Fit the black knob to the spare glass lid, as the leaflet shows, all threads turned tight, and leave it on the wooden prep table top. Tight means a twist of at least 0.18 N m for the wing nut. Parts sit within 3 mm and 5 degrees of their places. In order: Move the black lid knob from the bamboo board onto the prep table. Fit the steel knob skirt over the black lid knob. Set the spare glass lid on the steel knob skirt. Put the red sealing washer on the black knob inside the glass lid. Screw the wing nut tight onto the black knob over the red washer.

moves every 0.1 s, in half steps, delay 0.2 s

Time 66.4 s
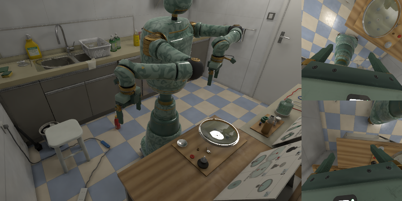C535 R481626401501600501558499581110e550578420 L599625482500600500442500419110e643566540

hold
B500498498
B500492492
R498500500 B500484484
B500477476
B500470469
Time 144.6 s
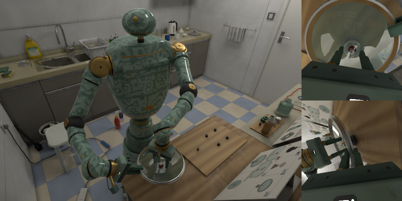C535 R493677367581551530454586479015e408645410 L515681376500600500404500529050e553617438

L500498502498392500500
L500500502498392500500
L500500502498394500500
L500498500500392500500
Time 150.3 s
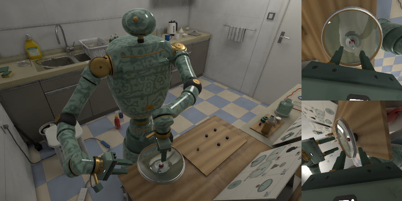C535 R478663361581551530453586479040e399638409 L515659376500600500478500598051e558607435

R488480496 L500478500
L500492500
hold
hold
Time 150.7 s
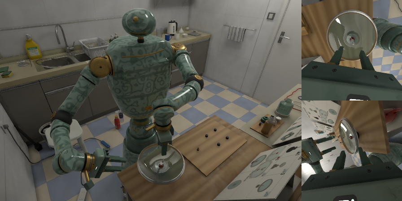C535 R474658360581551530454586479040e397635408 L515653376500600500478500598051e558604435

hold
hold
hold
hold
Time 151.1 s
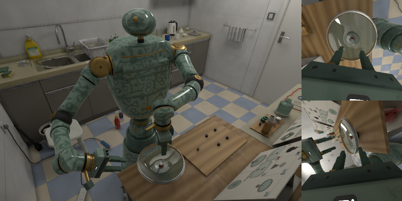C535 R474658360581551530454586479040e397635408 L515653376500600500478500598051e558604435

hold
hold
hold
hold
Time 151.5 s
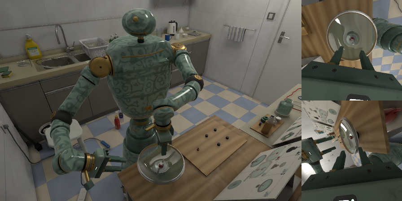C535 R474658360581551530454586479040e397635408 L515653376500600500478500598051e558604435

done
